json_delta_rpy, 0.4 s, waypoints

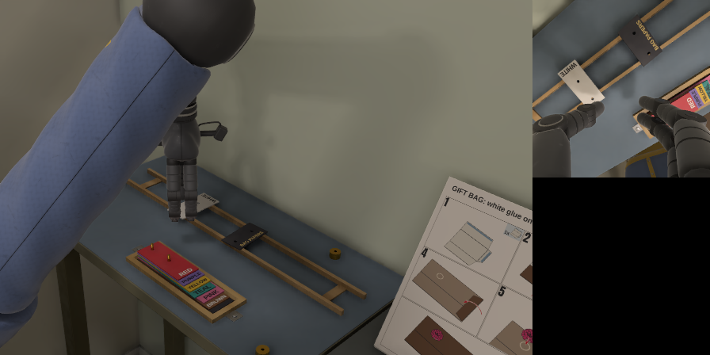R 564 54 78, 0 -1 -100, -40 -92 1, 55, tips 0 -39 177, 15 38 178, -15 38 178. Base. Camera 90 -1007 775, 46 74 -48, 86 -51 4

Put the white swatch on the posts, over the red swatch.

{"arm": {"position": {"x": 36.1, "y": 48.0, "z": -2.1}, "rotation": {"roll": 0.2, "pitch": 0.0, "yaw": 26.0}, "thumb": {"thumb_x": 0.0, "thumb_y": 0.4, "thumb_z": 0.0}, "index": {"index_x": 0.0, "index_y": -0.2, "index_z": -0.1}, "middle": {"middle_x": 0.0, "middle_y": 0.7, "middle_z": 0.0}}}
